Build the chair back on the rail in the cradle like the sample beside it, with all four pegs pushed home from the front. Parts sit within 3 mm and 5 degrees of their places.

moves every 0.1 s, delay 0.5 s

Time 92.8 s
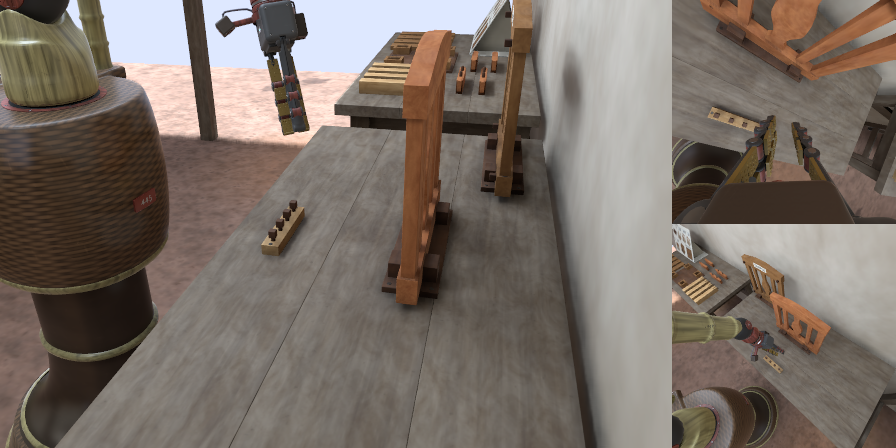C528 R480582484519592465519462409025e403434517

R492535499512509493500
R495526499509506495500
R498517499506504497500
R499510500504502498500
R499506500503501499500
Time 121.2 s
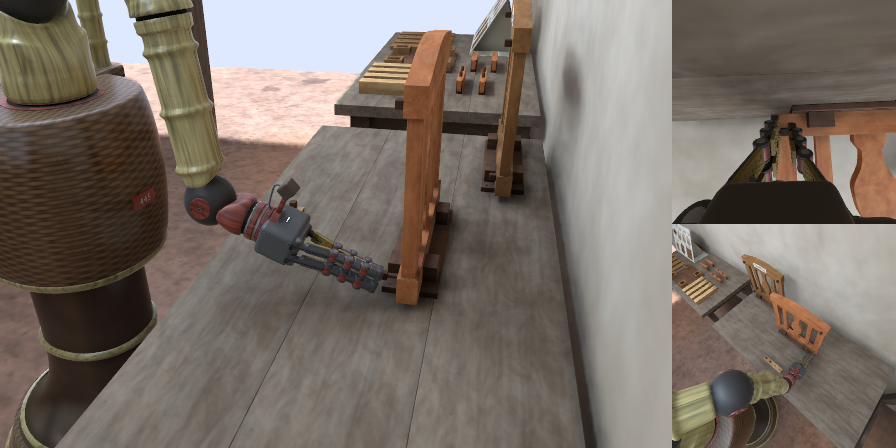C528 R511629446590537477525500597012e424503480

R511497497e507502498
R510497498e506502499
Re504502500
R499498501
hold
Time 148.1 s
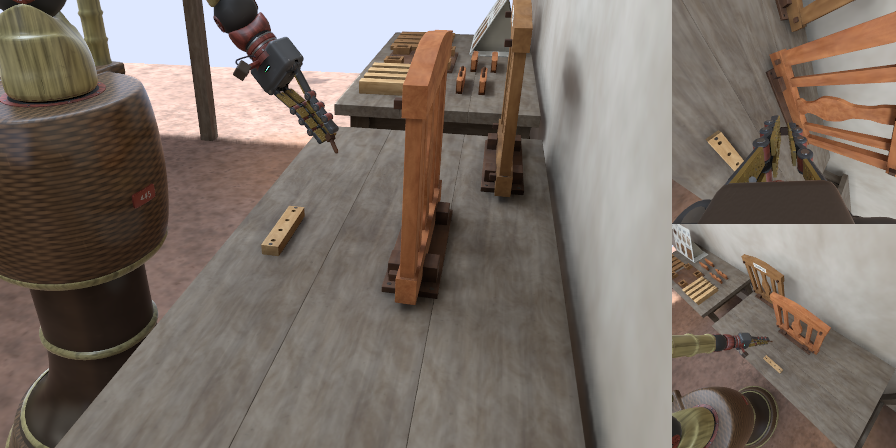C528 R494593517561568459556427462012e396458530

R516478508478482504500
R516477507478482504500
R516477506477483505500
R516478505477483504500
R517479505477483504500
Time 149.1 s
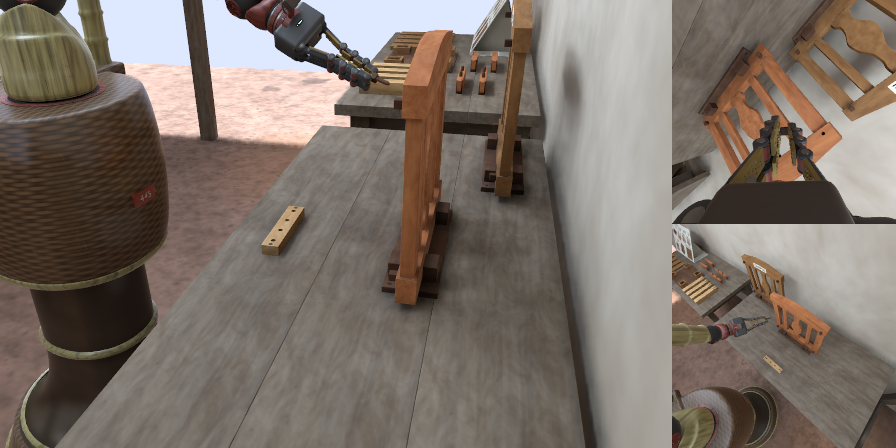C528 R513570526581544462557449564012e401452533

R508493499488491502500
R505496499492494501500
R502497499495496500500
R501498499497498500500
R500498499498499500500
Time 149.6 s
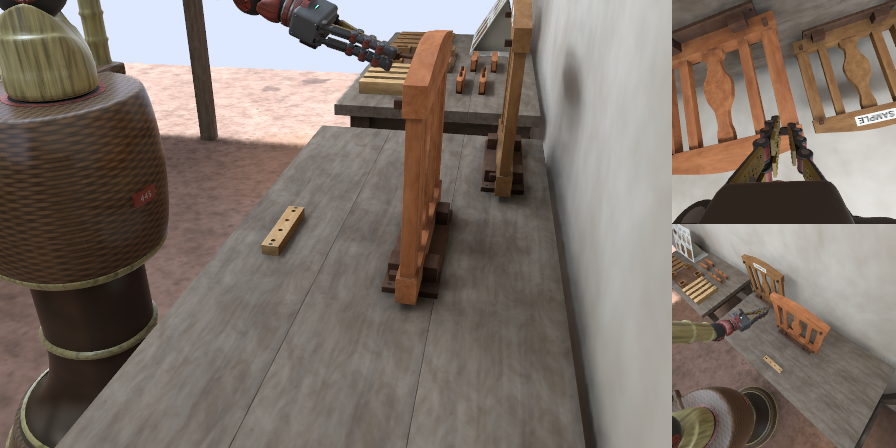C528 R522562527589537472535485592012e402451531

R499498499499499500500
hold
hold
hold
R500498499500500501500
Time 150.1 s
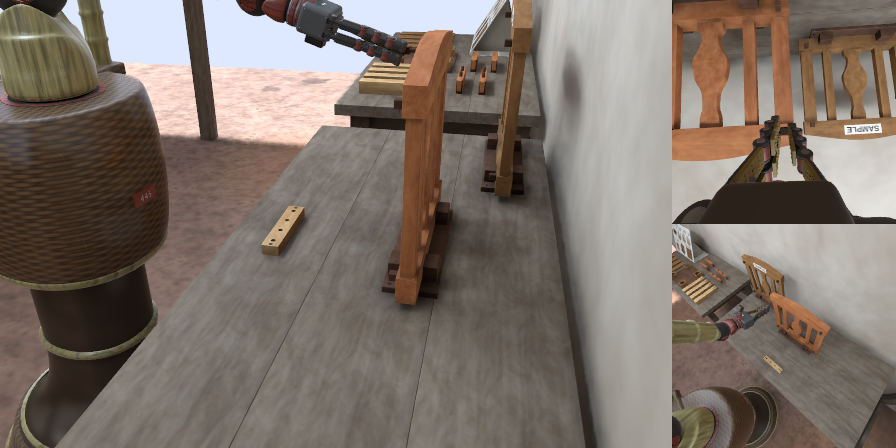C528 R525561527591534477525499597012e404451530

R502498499
R503497499501500502500
R503497499
R503497498501499502500
R502497498
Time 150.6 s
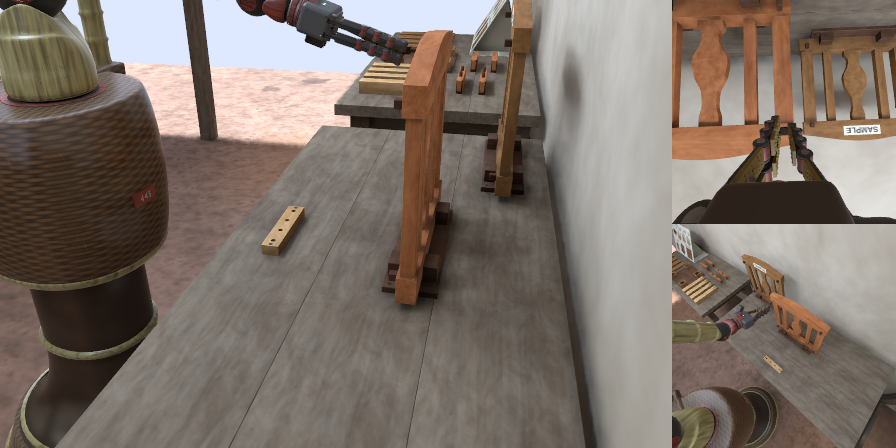C528 R526561527591535477524500597012e404451530

R502497498501500501500
R502498499
R502498499
R502498499
R502498499500500501500
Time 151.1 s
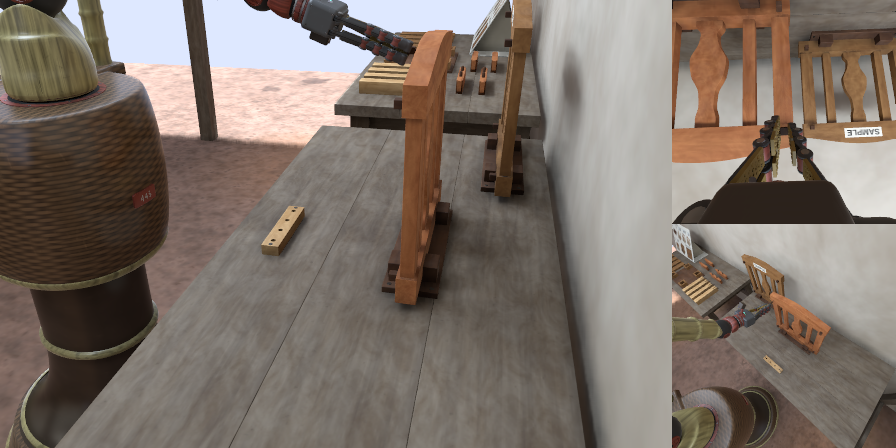C528 R528560527590538479523500597012e404450529

R503498498
R503498498500500501500
R503497498501500502500
R504497498
R504497498500500501500
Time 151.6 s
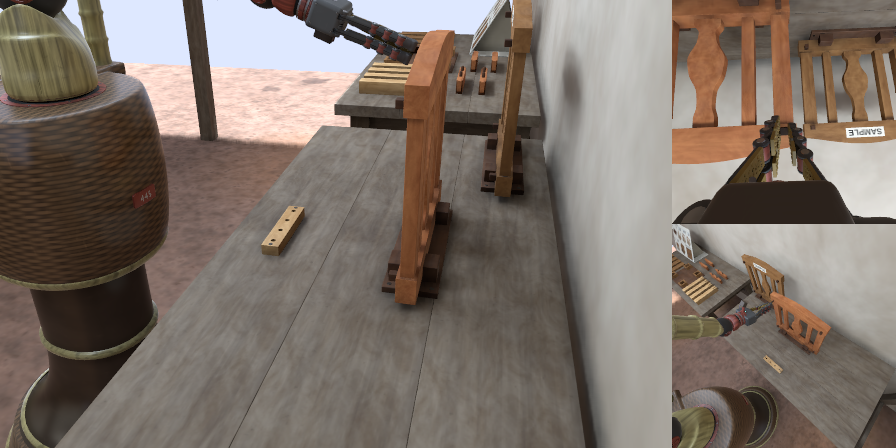C528 R530560526590539479523500597012e405450529

R503497498500500501500
R503497498501500502500
R503497498
R504497498500500501500
R504498498
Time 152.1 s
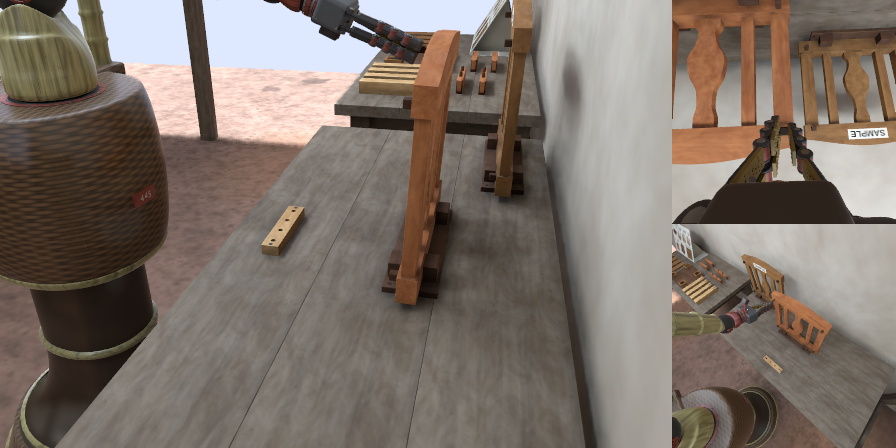C528 R532560526588541479523500597012e406449529

R504498498
R504499498
R505499497
R506499497
R506499497
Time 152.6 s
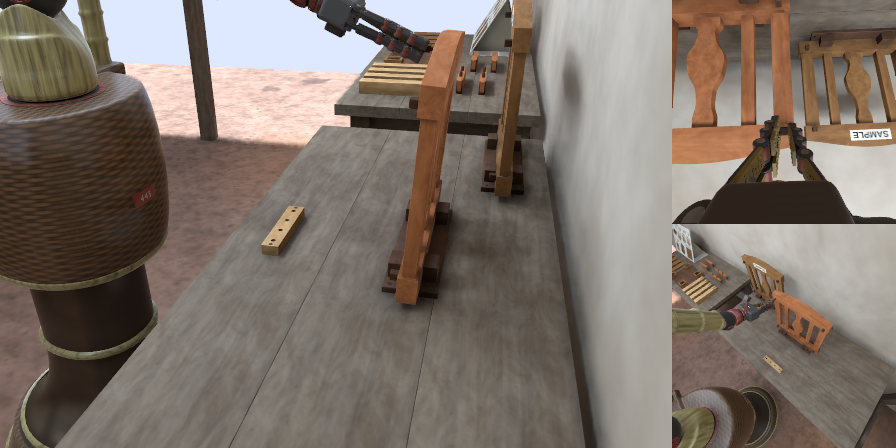C528 R535559525587544479523500597012e407448528

R505499498
R505498498
R505498497
R506498497
R505498497
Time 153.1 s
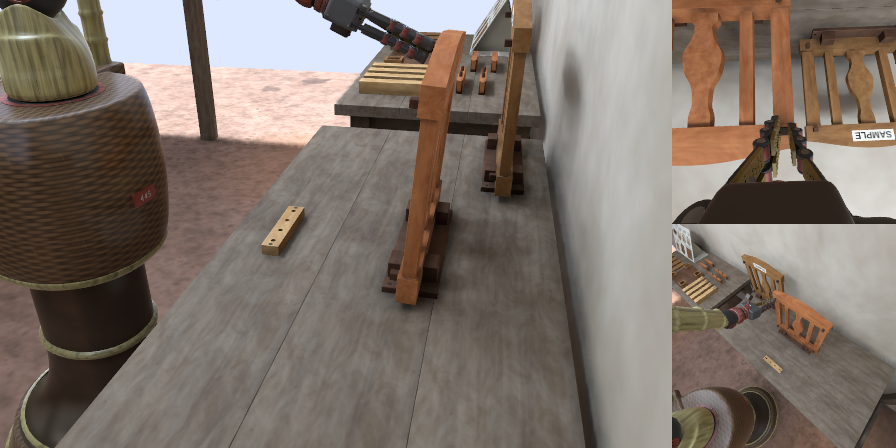C528 R537559524587544479523500597012e409449528

R505498498500500500500
R504498498
R505498498
R506499497
R507499497
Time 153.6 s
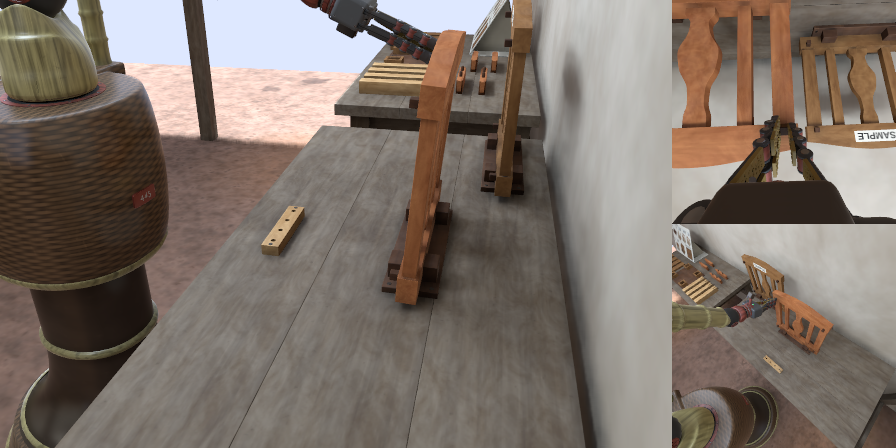C528 R540559524587544479523500597012e411450528

R507499497
hold
hold
hold
R500499499500500499500
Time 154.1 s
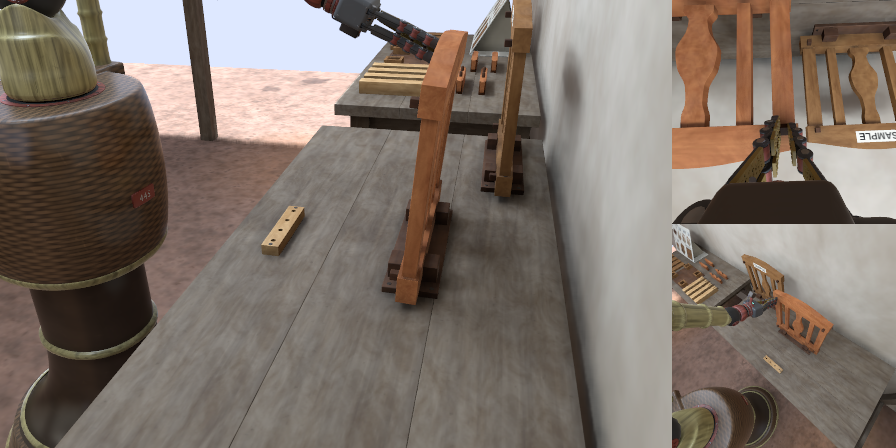C528 R541559523587544479523500597012e412450528

R494499501500500498500
R491500501499500496500
R489501502499500495500
R488501502499500495500
R488500502499500496500
R490500502499500497500
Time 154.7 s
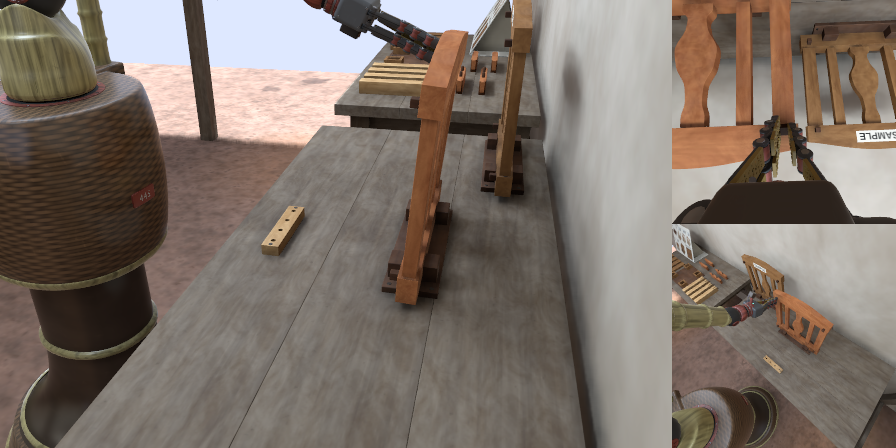C528 R541560523588543479523500597012e412451528

R493499501499500498515
hold
hold
hold
hold
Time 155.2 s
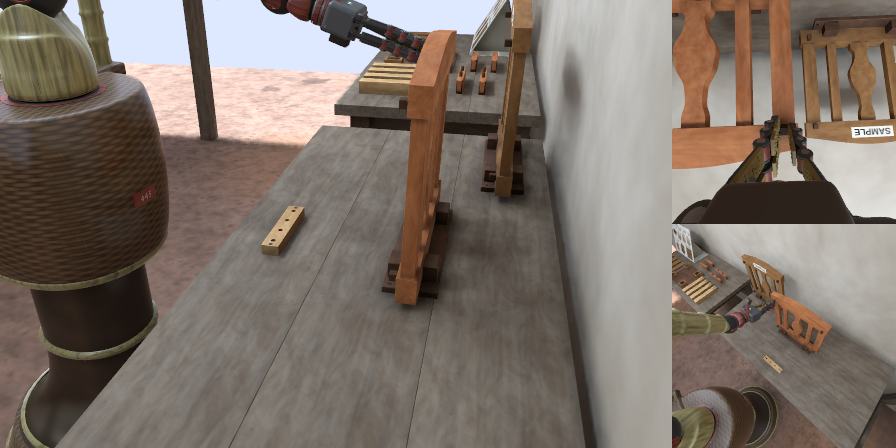C528 R536561524591535478524500597012e410453529

hold
R497498500
R492496501
R485493503500500500540
R476489505500500500540
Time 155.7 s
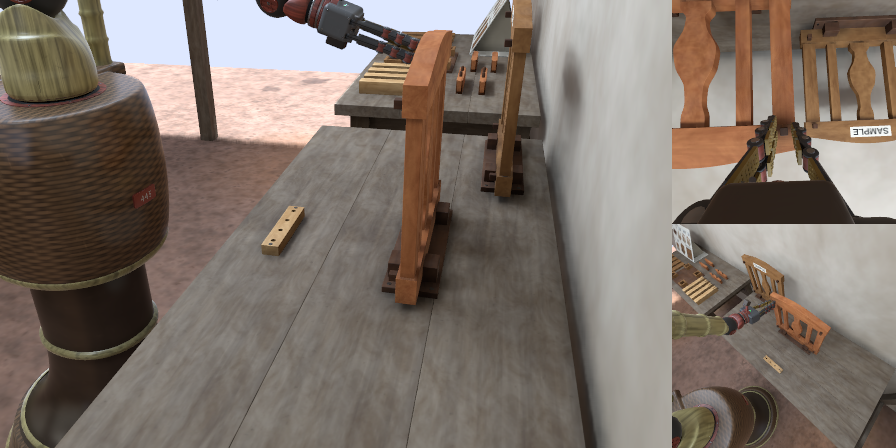C528 R535561525591534478523500597026e410453529

R469487507501500500540
R465486508501500499540
R464486508500500500540
R466487508500500500540
R470488507500500500540
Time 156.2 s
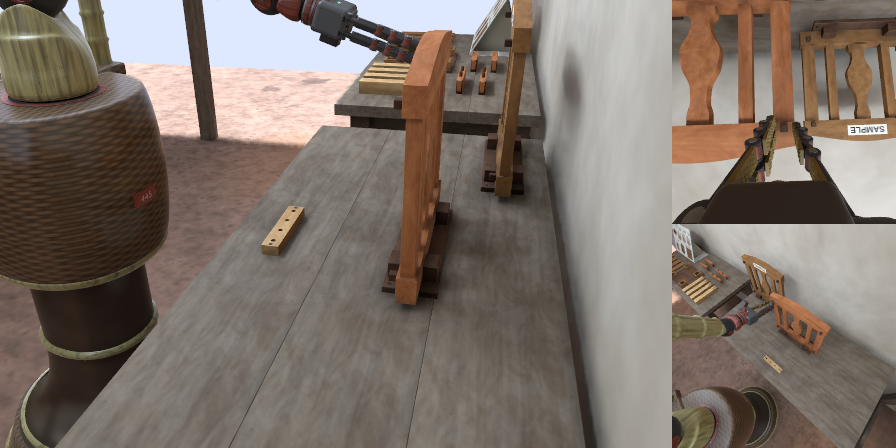C528 R531559526591534478523501597027e407452529

R477491505500500500537
R485493503
R492496502
hold
hold
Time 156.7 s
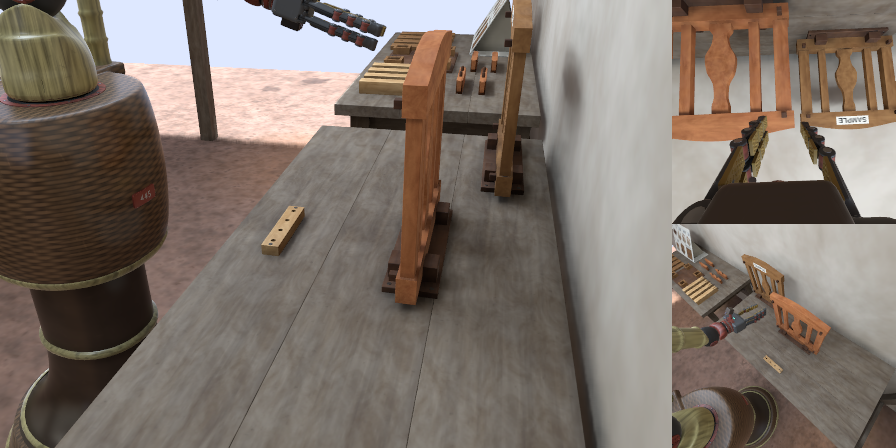C528 R513552530592534478523500597058e392445528

hold
hold
hold
hold
hold
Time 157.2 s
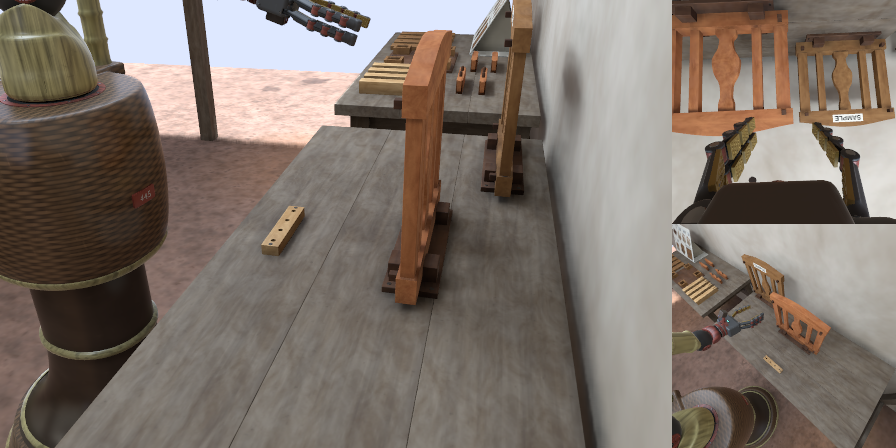C528 R508551531591534478523500597090e386442528

hold
hold
hold
hold
hold
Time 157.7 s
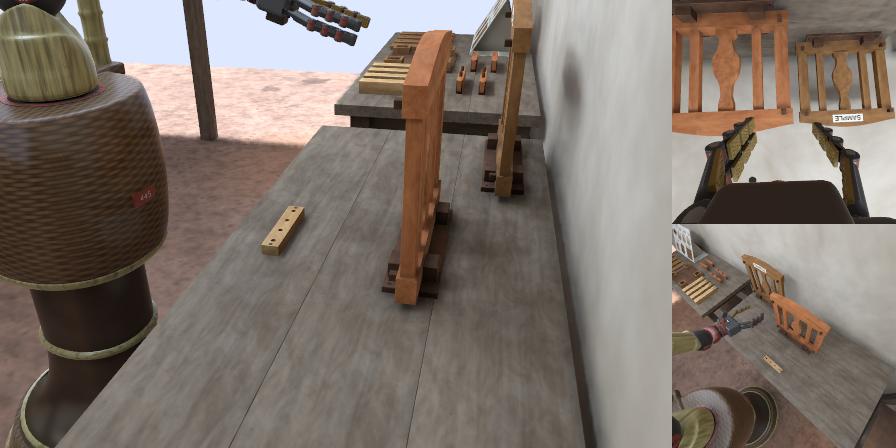C528 R508551531592534478523500597090e386442528

hold
hold
hold
hold
hold
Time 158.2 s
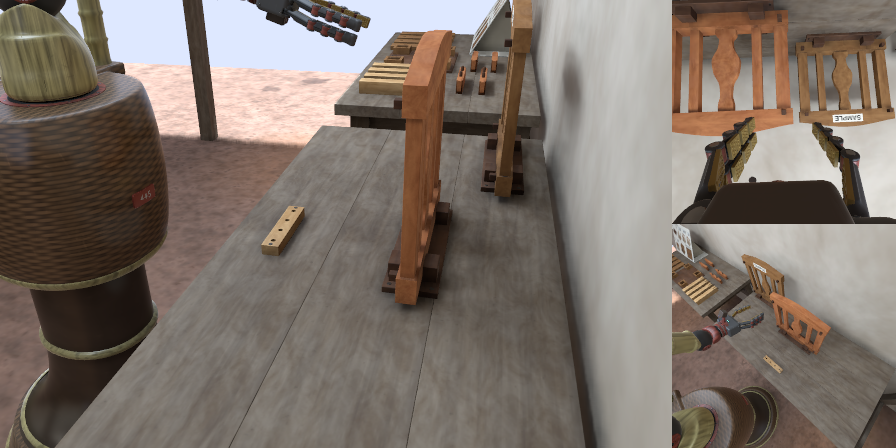C528 R508551531591534478523500597090e386442528

done
